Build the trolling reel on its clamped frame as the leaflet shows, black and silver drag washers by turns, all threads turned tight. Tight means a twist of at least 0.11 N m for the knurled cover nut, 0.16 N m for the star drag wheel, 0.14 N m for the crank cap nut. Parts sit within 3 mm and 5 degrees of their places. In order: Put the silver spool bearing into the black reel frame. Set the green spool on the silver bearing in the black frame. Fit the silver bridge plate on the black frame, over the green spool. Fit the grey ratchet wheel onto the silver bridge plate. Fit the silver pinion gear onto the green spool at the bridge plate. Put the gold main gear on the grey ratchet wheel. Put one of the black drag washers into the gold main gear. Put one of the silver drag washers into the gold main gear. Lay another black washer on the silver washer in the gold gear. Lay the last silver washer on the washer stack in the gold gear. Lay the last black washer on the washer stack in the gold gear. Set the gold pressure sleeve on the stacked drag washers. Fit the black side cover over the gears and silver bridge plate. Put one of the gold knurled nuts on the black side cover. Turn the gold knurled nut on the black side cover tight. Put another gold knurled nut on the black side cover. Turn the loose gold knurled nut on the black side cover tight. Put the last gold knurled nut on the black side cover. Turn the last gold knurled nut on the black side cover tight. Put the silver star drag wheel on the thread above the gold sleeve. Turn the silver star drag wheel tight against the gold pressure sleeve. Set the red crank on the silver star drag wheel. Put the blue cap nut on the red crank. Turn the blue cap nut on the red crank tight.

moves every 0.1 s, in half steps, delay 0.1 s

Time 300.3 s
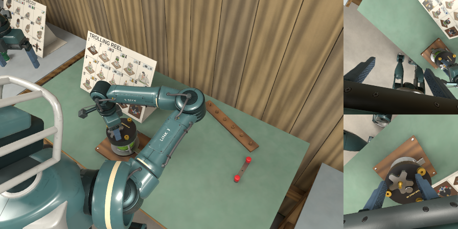C550 R436713404500600500433500574064e507652382 L363648428500600500599500489110e314613376

R500500500500384500500e501508502
R500500500500384500500
R500500500500384500500
R500502500500392500500
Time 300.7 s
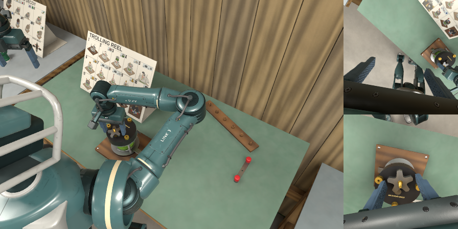C550 R436713404500600500400500499064e507655382 L363648428500600500599500489110e314613376

R500500500500430500500
hold
hold
hold
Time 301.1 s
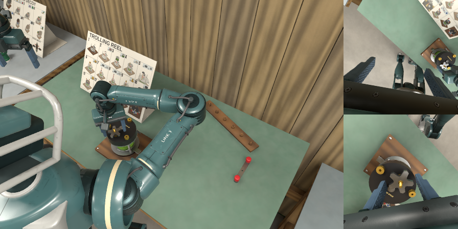C550 R436713404500600500405500469064e507656383 L363648428500600500599500489110e314613376

R500500500500550500481e497488499
R500500500500598500500
R500500500500620500500
R503500501500622500500e499484496
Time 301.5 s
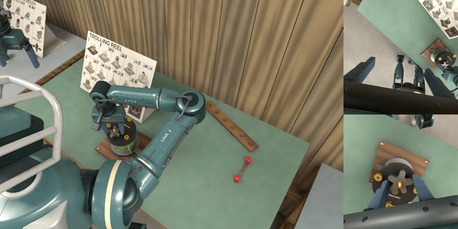C550 R436713404500600500403500524052e507654382 L363648428500600500599500489110e314613376

R502500499500622500500
R502500499499622498500
R502500499499620498490
R502500499500622500500
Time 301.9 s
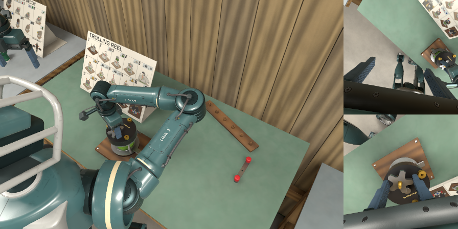C550 R436713404500600500457500590051e507651382 L363648428500600500599500489110e314613376

R500500500500622500500e497482497
R500500500499622498500
R499500498500622500500
R500500500500622500500
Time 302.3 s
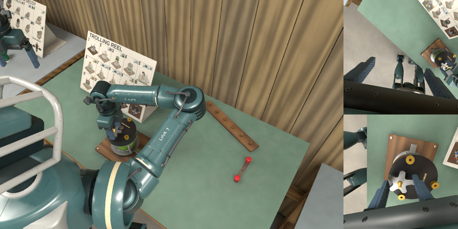C550 R436713404500600500543500590051e506648381 L363648428500600500599500489110e314613376

R498500501500620500500e495480498
R498502501500616500500
R498500501502590499500
R498500501502560499500
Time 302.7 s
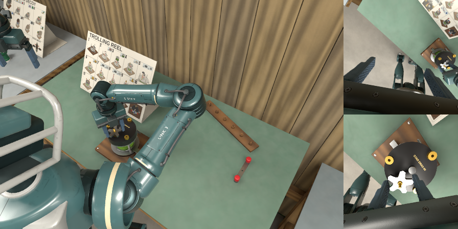C550 R436713404500600500594500533051e506645381 L364648428500600500599500489110e314613376

R499500503500544500500
R499500503500542500500
R499500503502542499500
R499500503502542499500
